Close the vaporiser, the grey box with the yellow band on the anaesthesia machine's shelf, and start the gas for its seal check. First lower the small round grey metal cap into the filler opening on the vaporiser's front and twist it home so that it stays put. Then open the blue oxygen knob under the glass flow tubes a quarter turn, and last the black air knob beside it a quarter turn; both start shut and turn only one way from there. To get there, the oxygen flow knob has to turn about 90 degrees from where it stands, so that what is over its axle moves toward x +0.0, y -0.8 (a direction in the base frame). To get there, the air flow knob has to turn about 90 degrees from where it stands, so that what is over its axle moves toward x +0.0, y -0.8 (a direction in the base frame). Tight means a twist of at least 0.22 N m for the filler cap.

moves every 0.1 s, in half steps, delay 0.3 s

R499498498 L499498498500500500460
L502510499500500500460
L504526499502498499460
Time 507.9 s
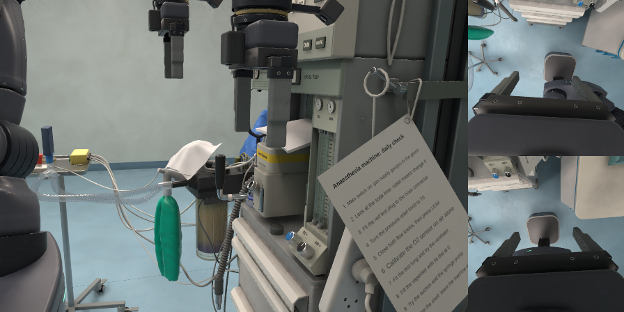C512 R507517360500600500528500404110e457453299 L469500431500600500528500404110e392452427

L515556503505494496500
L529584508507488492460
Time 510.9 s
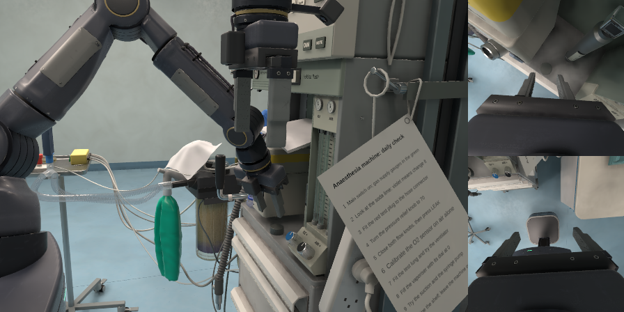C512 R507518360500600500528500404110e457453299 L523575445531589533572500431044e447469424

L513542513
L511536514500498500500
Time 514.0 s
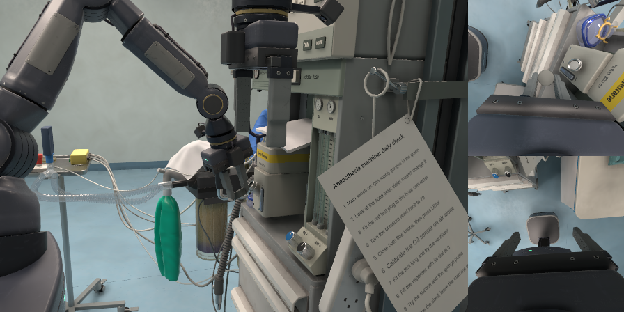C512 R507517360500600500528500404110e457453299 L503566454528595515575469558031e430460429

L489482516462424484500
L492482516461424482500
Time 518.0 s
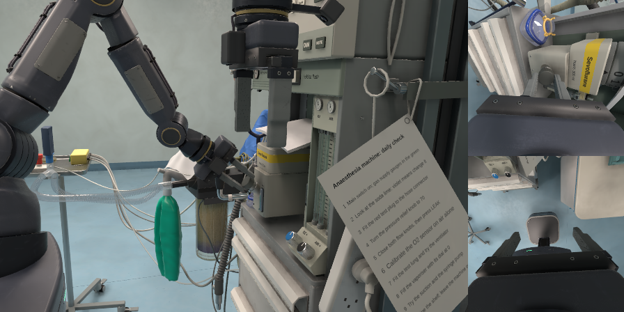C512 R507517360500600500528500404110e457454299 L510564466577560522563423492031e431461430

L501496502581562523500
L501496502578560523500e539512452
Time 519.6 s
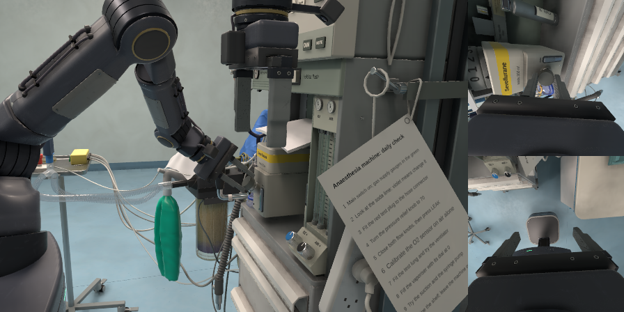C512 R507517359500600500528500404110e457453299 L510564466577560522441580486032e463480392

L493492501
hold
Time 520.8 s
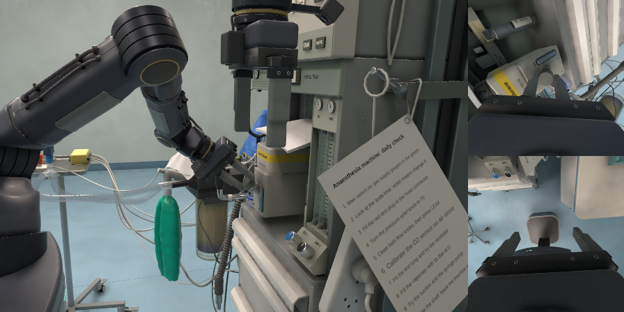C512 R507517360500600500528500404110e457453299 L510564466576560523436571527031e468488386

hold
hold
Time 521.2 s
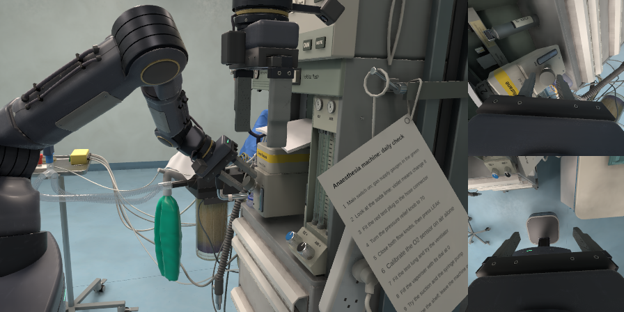C512 R507517360500600500528500404110e457453299 L511563467577560523436572528042e468488386

L475480484497498500500
L468472459484486495500
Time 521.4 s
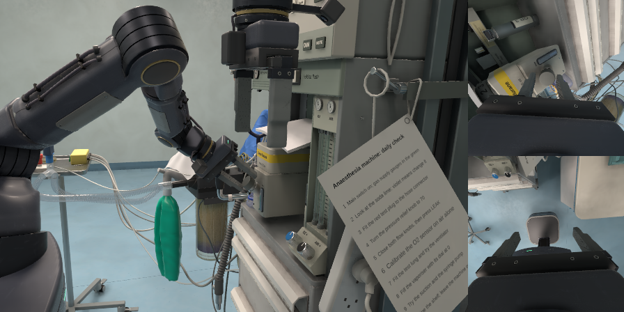C512 R507518360500600500528500404110e457453299 L510563467577560523436571528042e468488386

L467470437465474491500e449446454
L475476426453462488500
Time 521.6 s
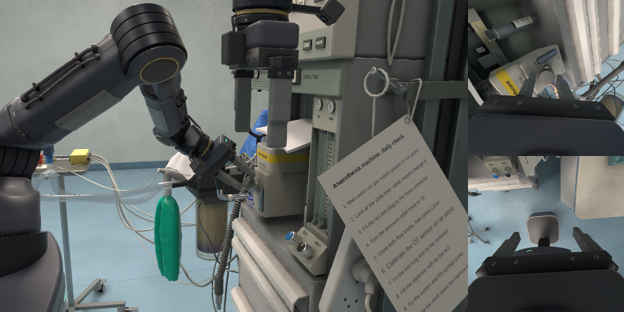C512 R507518360500600500528500404110e457453299 L509562466577560523436572528042e467488386

L491488426445456487500
L502496428441454485500
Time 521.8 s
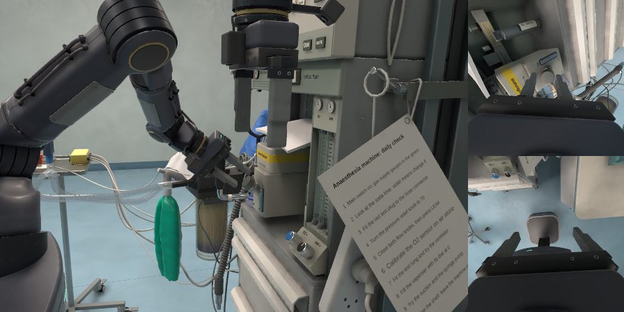C512 R507518360500600500528500404110e457453299 L506559461577560523436575518038e464484383

L507500431438452485500e438452482
L510504431438450485500e445460487
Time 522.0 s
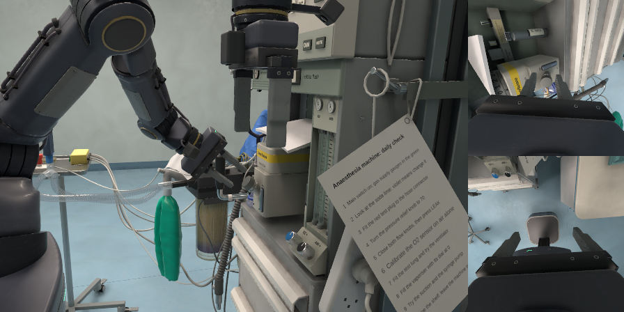C512 R507517359500600500528500404110e457453299 L503557453576561523439579495038e457477377

L514506433439450487500e451464495
L517508437441450485500
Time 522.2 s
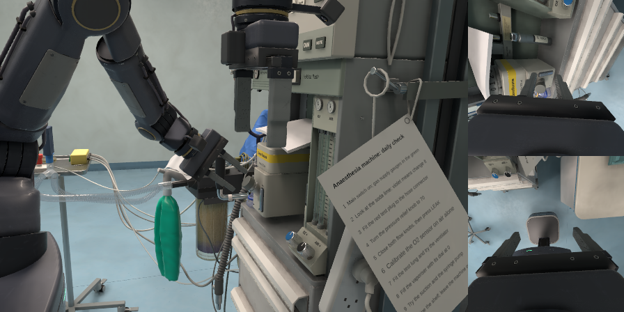C512 R507517360500600500528500404110e457453299 L504557446576561522446578468038e450472374

L521510436438450485500
L524514436441450485500
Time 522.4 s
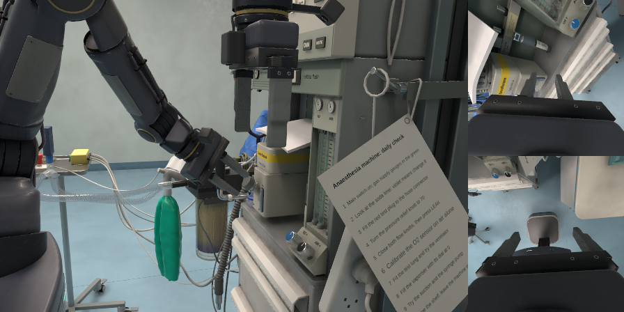C512 R507517360500600500528500404110e457453299 L506558439575562522458571443038e444467373

L527516436441448485500
L531522438443450486500
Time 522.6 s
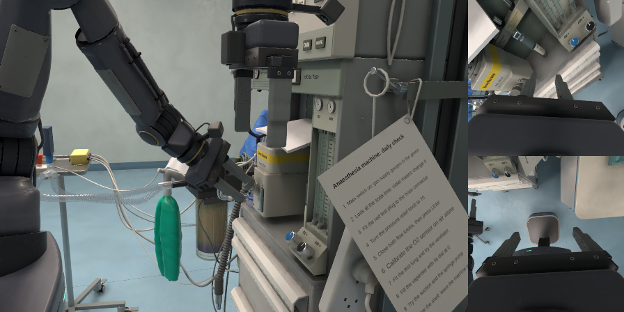C512 R507517359500600500528500404110e457453299 L508559432574563522474558423038e440464372

L537526441445454487500
L540530451457462490500
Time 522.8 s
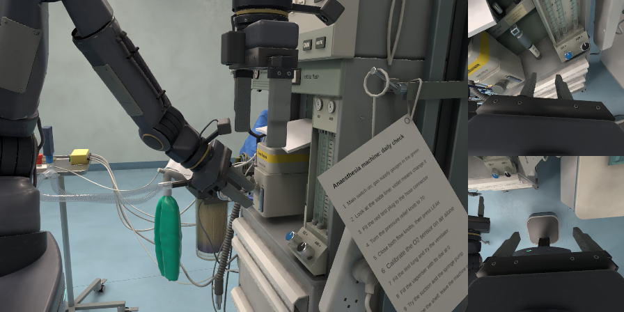C512 R507518360500600500528500404110e457453299 L510560425573564522492540409038e437462373

L540530464468472492500
L531526478482486496500
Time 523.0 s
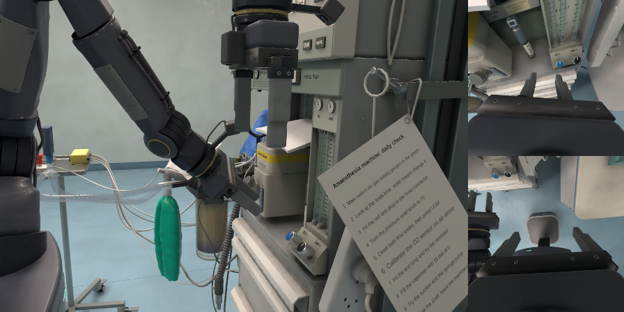C512 R507517359500600500528500404110e457453299 L514563419573565522511520403038e437462373

L521518494493496498500
L510508500
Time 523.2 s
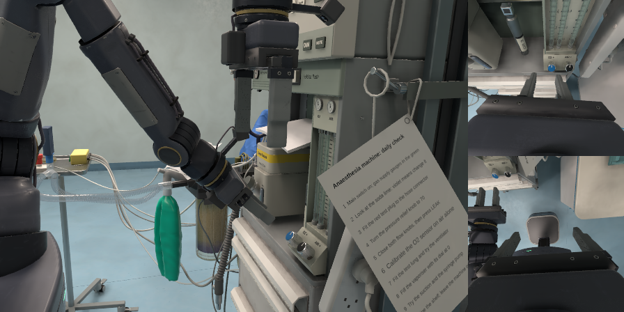C512 R507517360500600500528500404110e457453299 L519566414572566522525506403038e439464372

hold
hold
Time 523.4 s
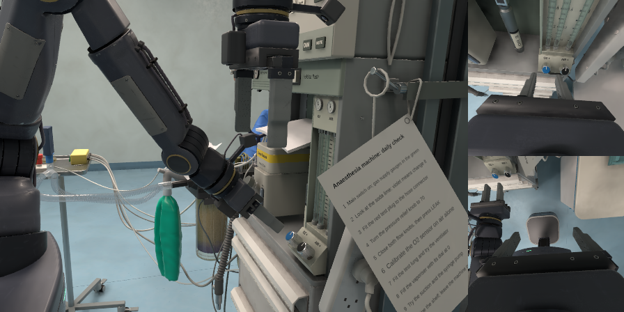C512 R507518359500600500528500404110e457453299 L522569412572566521529500404038e442466371

hold
L498500501
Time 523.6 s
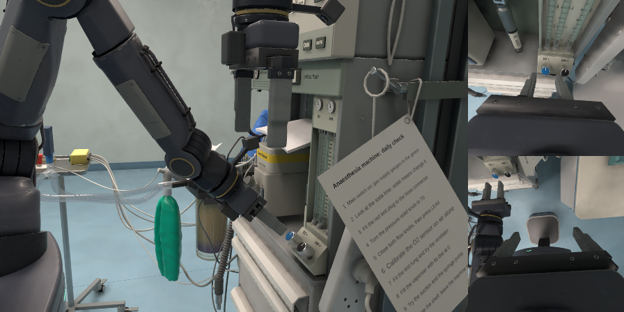C512 R507518359500600500528500404110e457453299 L523570412572566521529500404038e444468371

hold
L508508504e512512499
L516516508501500502500e522518503
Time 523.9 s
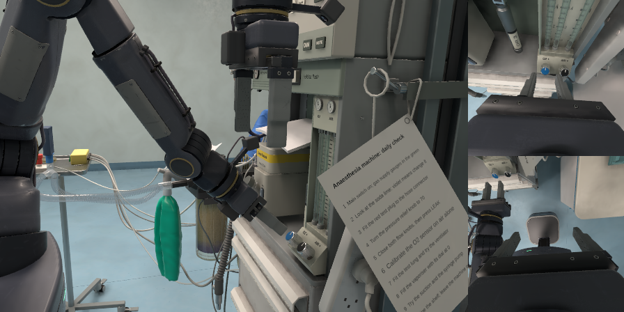C512 R507517359500600500528500404110e457453299 L523570412572566521528500404038e444468371

L524524512e532524505
L526526510e535526509
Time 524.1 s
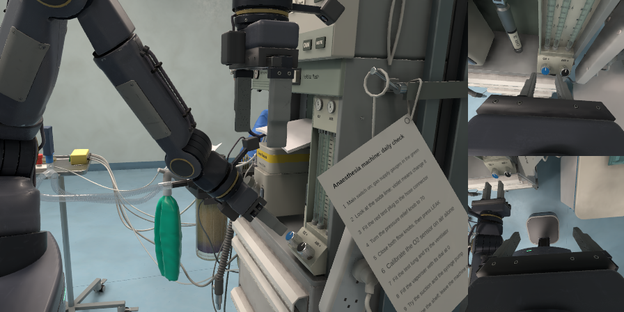C512 R507517359500600500528500404110e457453299 L523570412572566521528500404038e444468371

L525524509e532526508
L521520507e525522506
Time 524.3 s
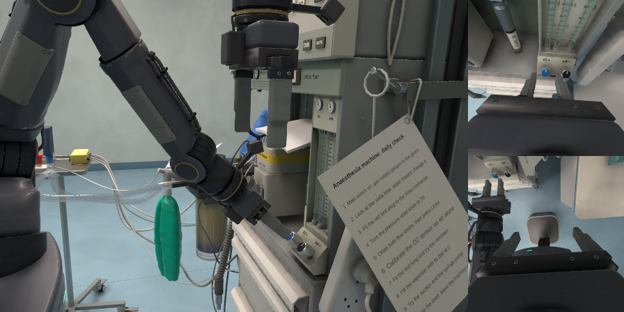C512 R507517359500600500528500404110e457454299 L525572413572566522528501404038e446470371

L515512506e519516505
L508508504e512510503
